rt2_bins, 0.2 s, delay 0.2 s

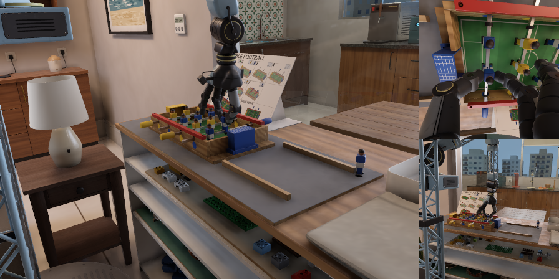R 620 -132 113, 0 12 -99, -5 99 12, 15, tips 0 -21 175, 30 95 176, 0 17 177, -30 95 176. Base. Camera 53 -1098 420, 44 84 -32, 88 -48 -6

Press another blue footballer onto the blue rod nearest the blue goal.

0 128 128 122 128 128 128 255 128 128 128 128 128 128 128 128 128 128 128 128 128 128 128
